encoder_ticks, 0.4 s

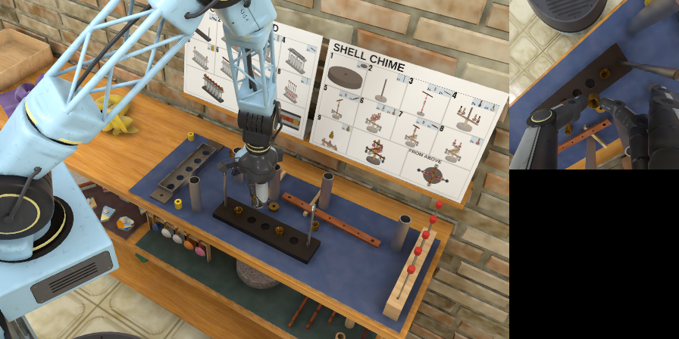R joints 15 43 20 123 -39 19 -34, 600 23 110, 0 2 -100, 31 95 2, 18, tips 0 -23 175, 30 105 172, 0 19 177, -30 97 175. Torso joints 593. Camera 79 -702 1078, 42 58 -70, 82 -57 1
2222,2535,2276,3450,1601,2268,1656,18,0,-23,175,30,105,172,0,19,177,-30,97,175,593

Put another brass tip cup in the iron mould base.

2146,2573,2185,3462,1582,2193,1736,3,0,-10,171,30,108,171,0,0,170,-30,94,176,593
